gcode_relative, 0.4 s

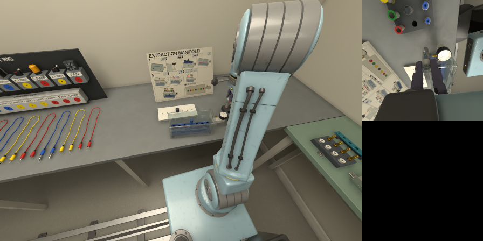R 425 -199 180, 0 0 -100, -100 7 0, 15. Base. Head -15 52. Camera 13 165 608, 60 -16 -79, -26 -97 0

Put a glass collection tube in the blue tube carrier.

G91 G1 X-25.9 Y75.4 Z17.4 A-0.1 B0.2 C-1.3 S10.8
